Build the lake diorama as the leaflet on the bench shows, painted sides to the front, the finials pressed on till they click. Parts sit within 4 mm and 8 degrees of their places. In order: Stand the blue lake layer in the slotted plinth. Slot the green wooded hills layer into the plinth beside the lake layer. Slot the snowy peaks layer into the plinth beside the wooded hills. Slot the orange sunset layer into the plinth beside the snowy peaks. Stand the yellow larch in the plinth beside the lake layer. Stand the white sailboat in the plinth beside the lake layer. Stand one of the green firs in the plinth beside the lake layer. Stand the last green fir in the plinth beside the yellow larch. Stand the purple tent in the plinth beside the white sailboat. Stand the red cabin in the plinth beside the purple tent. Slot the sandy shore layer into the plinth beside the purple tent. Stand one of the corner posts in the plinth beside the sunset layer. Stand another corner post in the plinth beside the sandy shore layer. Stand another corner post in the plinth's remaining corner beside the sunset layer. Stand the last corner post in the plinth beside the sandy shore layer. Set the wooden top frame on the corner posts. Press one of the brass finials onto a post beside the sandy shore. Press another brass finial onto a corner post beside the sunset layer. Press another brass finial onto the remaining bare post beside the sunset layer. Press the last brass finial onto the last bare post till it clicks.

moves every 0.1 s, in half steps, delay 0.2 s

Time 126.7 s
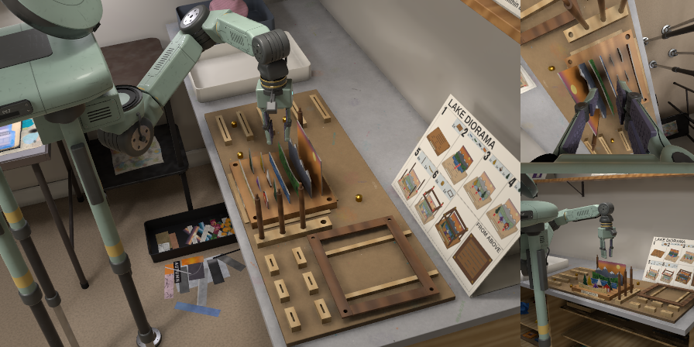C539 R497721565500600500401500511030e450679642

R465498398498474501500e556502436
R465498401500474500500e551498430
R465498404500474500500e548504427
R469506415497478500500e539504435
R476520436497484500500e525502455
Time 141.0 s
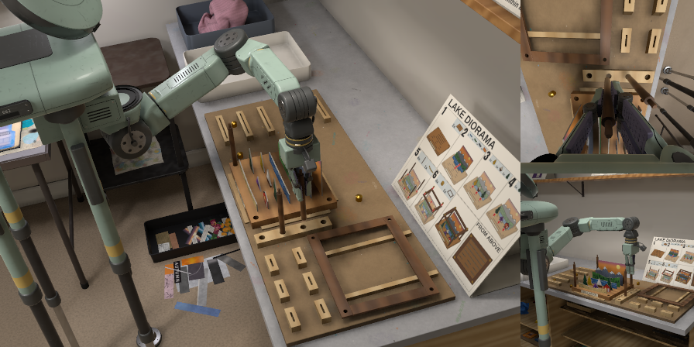C539 R510738534500600500404500471011e473686616

R531492539500462500500e493502517
R531492539500462500500e500518516
R533494538500464500500e500516513
R531494536500464500500e498506510
R530494538500462500500e494496508
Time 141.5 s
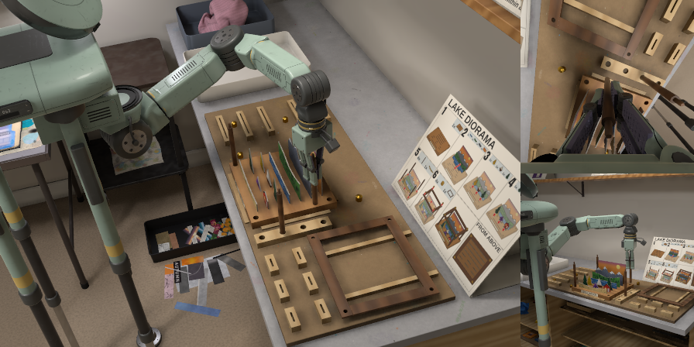C539 R519736544500600499420500440011e471686620

R528496536500464500500e494494508
R526506530500470500500
R520518523500476500500
R512526514
R505524506502496499500
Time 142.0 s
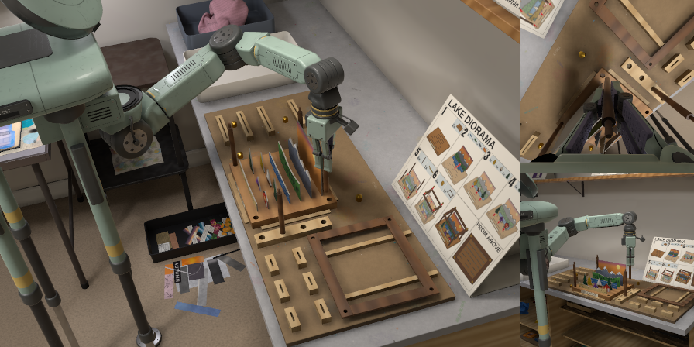C539 R527735554500600499444499417011e470687623

R501514502
hold
hold
R499514498
R499526498
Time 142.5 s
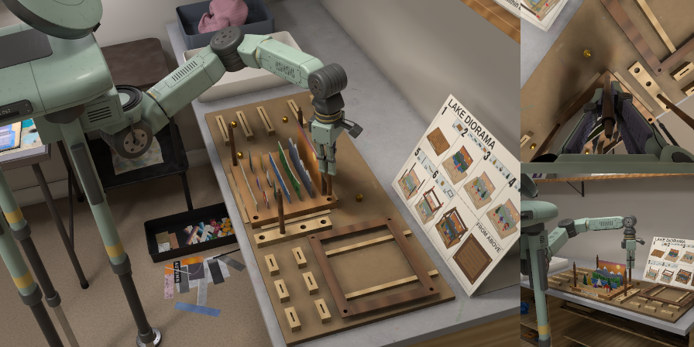C539 R528740555500600500449500414011e470688624

R500524500
R500516500
R500512500
R500514500
R500516500
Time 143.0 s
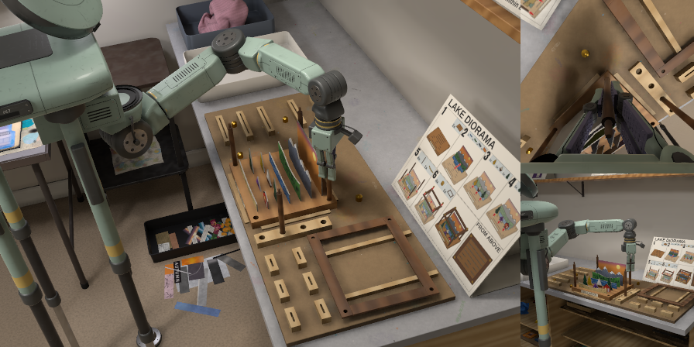C539 R528745555500600500449500414011e471691625

R500516500
hold
hold
R500502500498500501513
hold
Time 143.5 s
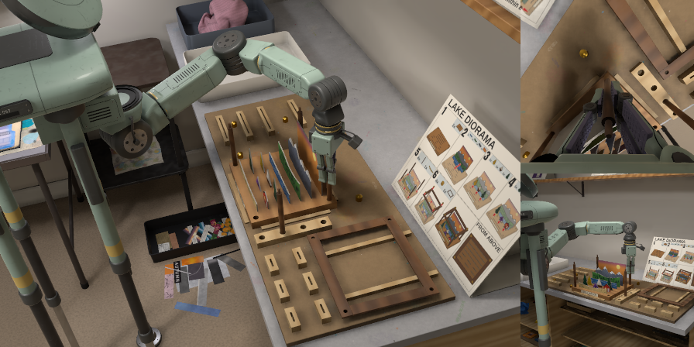C539 R528748555500600500449500414011e471692625

hold
hold
R500496500
R500480500
R500458500
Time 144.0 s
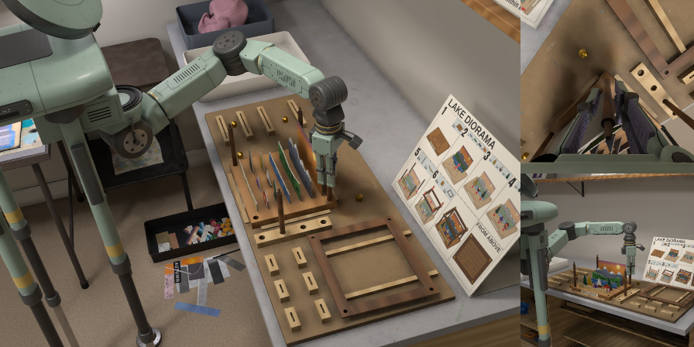C539 R528748555499600499449499414024e471692625

R500436500
R500422500
R500420500
R499426498500502500506
R489444491501508502500
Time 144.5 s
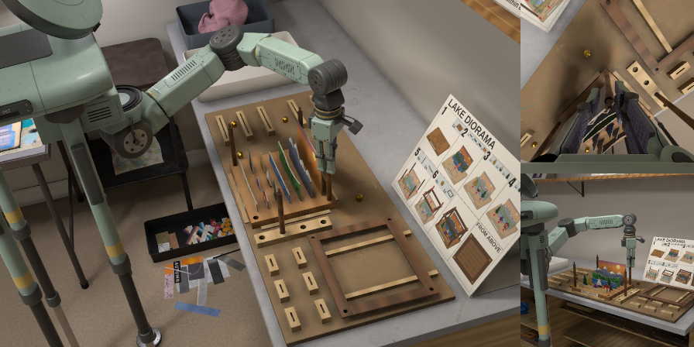C539 R528735555500600499449499414024e470686624

R479466481503514500500
R465484472502524499500
R456494464500532500500
R450498461500534500500
R449498459500534500500
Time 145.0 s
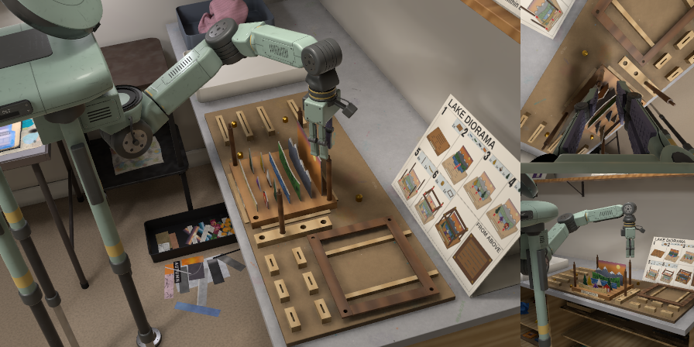C539 R524722552500600500440500420030e469680620

R449498459500534500500
R451498458500534500500
R452498460500534503500
R450496461500534503500
R450498461500534500500
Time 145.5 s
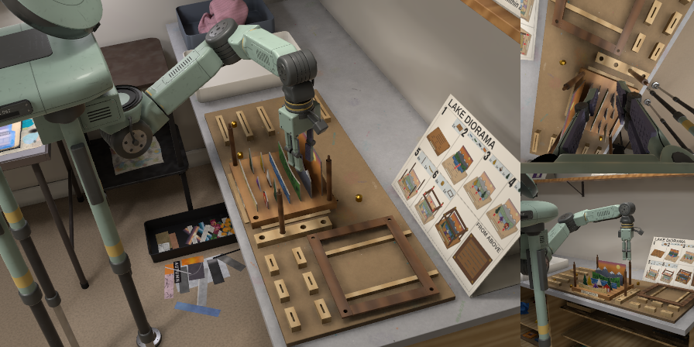C539 R510721540501600500417501444030e469680619

R453502461500534500500
R464514470500526500500
R475526480500518500500
R488528489
R496524495498502501500
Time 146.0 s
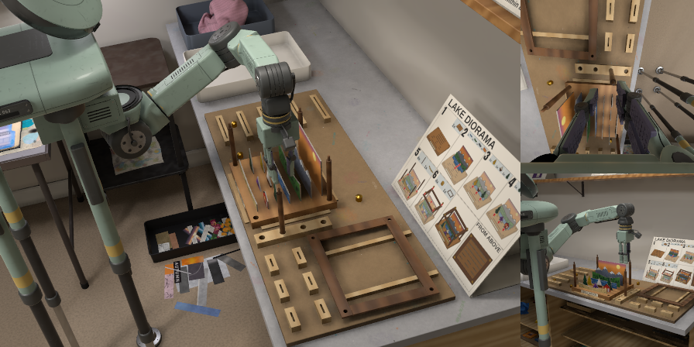C539 R497722530500600500404501472030e472681614

R499514498
hold
hold
R501520502
R500542503
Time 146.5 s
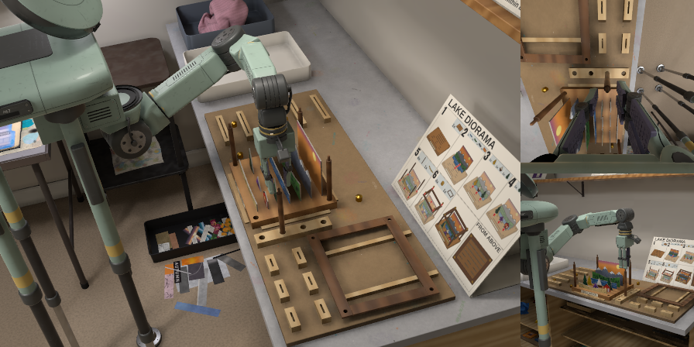C539 R496727529500600500403500475030e473683614

R498560501
R500568500
R500568500
R500556500
R500540500
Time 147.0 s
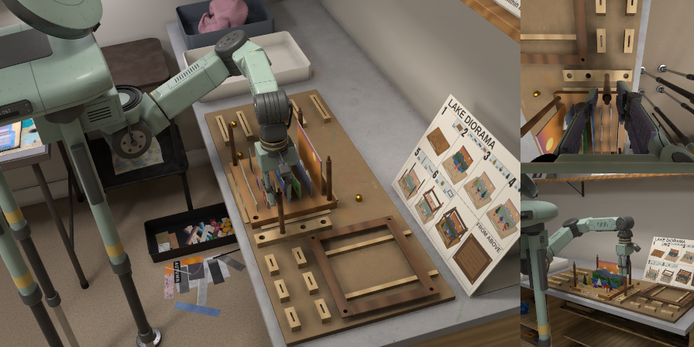C539 R496739529500600500403500475030e474688616

R500526500
R500510500
hold
R500500500
R500500500500500500470
